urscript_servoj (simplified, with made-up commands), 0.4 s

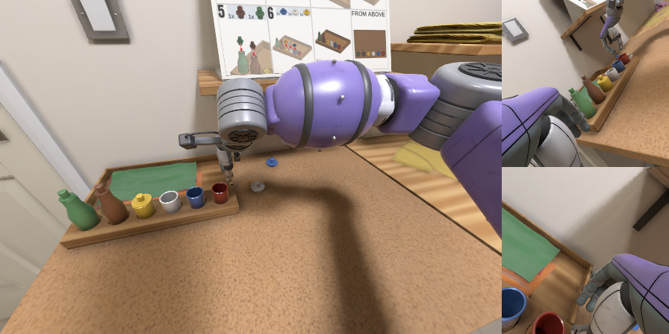R joints 140 37 -97 114 -121 80 -97, 572 -74 99, 7 0 -100, 100 -3 7, 25, tips 15 27 124, 23 67 126, 6 67 125, -10 40 66. L joints 125 110 -88 111 137 -52 -60, 414 389 98, 24 -24 -94, -66 67 -34, 51, tips 15 -14 124, 21 -80 125, 4 -80 125, -13 -81 122. Torso joints 254. Base. Head -17 36. Camera 214 -26 371, 77 -24 -59, -29 -96 0
right: servoj([2.4358, 0.6483, -1.6881, 1.9915, -2.1129, 1.3890, -1.6942])
right: rq_move(189)
right: set_thumb([0.015, 0.027, 0.124])
right: set_index([0.023, 0.067, 0.126])
right: set_middle([0.006, 0.067, 0.125])
right: set_ring([-0.010, 0.040, 0.066])
left: servoj([2.1822, 1.9117, -1.5389, 1.9418, 2.3995, -0.9131, -1.0549])
left: rq_move(119)
left: set_thumb([0.015, -0.014, 0.124])
left: set_index([0.021, -0.080, 0.125])
left: set_middle([0.004, -0.080, 0.125])
left: set_ring([-0.013, -0.081, 0.122])
set_torso([0.254])
set_base([0.000, 0.000, 0.0000])
set_head([-0.2977, 0.6283])

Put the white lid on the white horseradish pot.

right: servoj([2.3975, 0.7997, -1.7108, 1.9982, -2.1512, 1.3279, -1.7679])
right: rq_move(190)
right: set_thumb([0.016, 0.028, 0.124])
right: set_middle([0.006, 0.066, 0.125])
right: set_ring([-0.010, 0.041, 0.066])
left: servoj([2.1818, 1.9116, -1.5381, 1.9423, 2.3981, -0.9130, -1.0536])
left: set_index([0.021, -0.079, 0.125])
left: set_ring([-0.013, -0.080, 0.122])
